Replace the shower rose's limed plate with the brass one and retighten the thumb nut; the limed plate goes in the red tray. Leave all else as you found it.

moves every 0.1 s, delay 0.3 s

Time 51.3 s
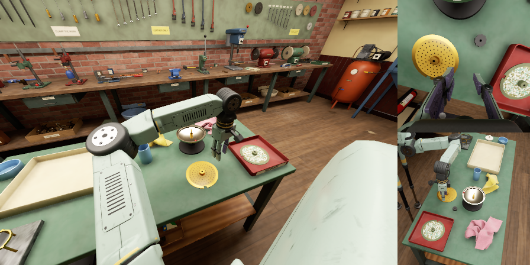C536 R525603354500600501581499558040e447557316

R480521491499518501500
R492516496499511500500
R497508499
hold
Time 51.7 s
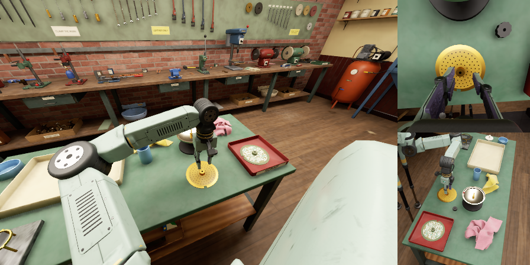C536 R508610347500600501597500524039e431564305

hold
R501504498
R502509496
R501512496
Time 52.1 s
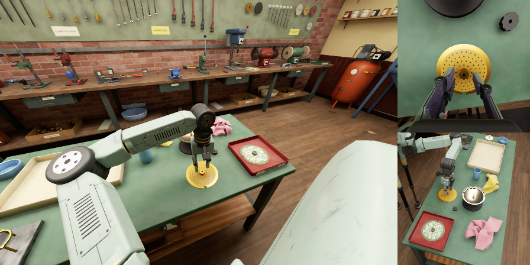C536 R507613347500600500598500518039e429567304

R500514498
R500512499
R500510500
R500505500
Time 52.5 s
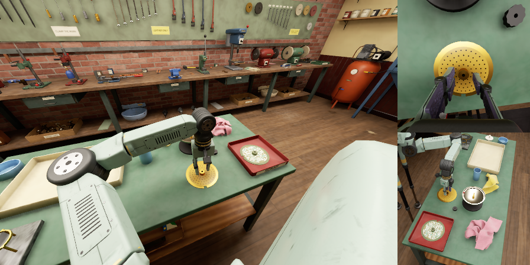C536 R507617345500600500598500518039e428568303

hold
hold
R500500500501500500474
hold
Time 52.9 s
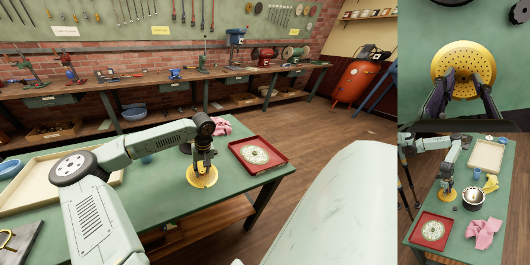C536 R507621345500600500598500518039e428571303

hold
hold
hold
hold
hold
